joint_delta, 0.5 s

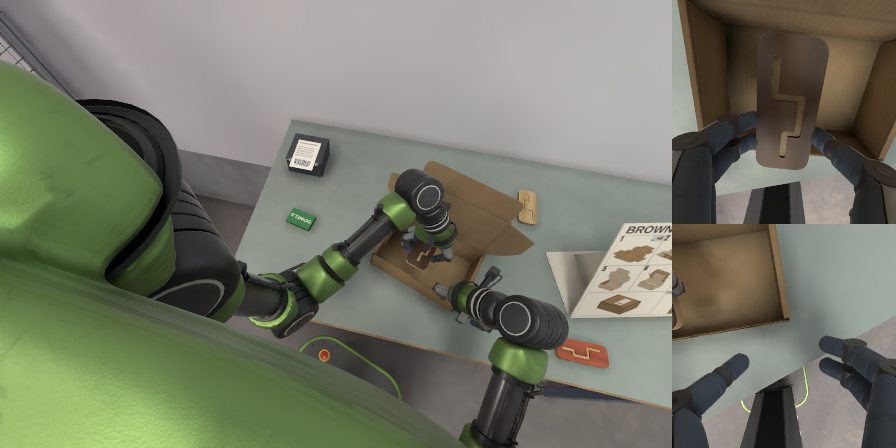R joints -12 -18 136 31 -94 111, 370 -121 146, 21 -8 -97, -9 -99 6, 66, tips 0 -42 141, 12 41 142, -12 41 143. L joints -21 6 108 37 -97 121, 459 8 126, 0 1 -100, -1 -100 -1, 47, tips 0 33 144, 12 -31 146, -12 -31 146. Torso joints 670. Base. Camera 86 34 856, 39 25 -89, 53 -85 0

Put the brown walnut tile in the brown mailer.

R501499500501500499501t500500500i500500500m500500500 L482513476501521503485t500467488i500527491m500527492 B500500500
